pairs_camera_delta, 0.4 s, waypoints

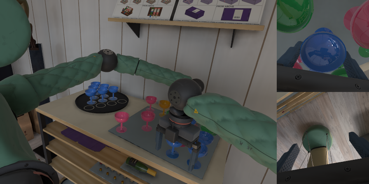R 111 200 539, -6 93 36, 72 30 -63, 110. L 300 163 1017, -7 93 36, 98 0 18, 85. Base. Camera 611, 6 -93 -37

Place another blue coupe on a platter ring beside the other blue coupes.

R: position x=+0 y=+0 z=+0 rotation rx=-0.1 ry=+0.0 rz=+0.0 | L: position x=+4 y=-58 z=-22 rotation rx=+0.1 ry=+0.1 rz=-0.2 grip=-4 | base forward=+0 left=+0 turn_left=+0.0
